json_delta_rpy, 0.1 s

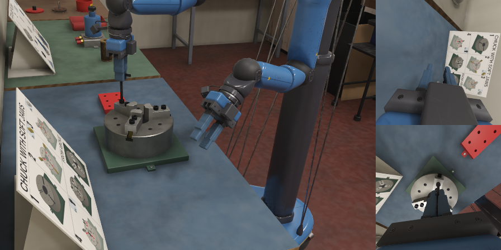R 633 122 217, 0 0 -100, -54 -84 0, 7. L 480 449 166, 66 39 -64, 70 -1 72, 30. Base. Camera 791 1251 685, -28 -83 -49, -96 29 6

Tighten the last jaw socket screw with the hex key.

{"right": {"position": {"x": -0.7, "y": -0.6, "z": -0.2}, "rotation": {"roll": 0.0, "pitch": 0.0, "yaw": -12.3}, "grip": 0.00}}
